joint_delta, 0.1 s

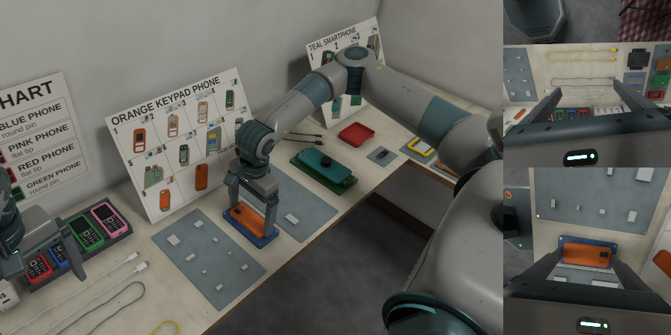R joints 92 25 -101 111 -93 80 3, 531 -63 836, 0 0 -100, 99 -12 0, 119. L joints 109 62 -96 99 101 -100 37, 576 429 1027, 0 0 -100, 0 100 0, 128. Torso joints 636. Base. Camera 134 476 1616, 44 -59 -67, -78 -63 4

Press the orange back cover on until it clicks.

R504501503503505503501500 B500500500
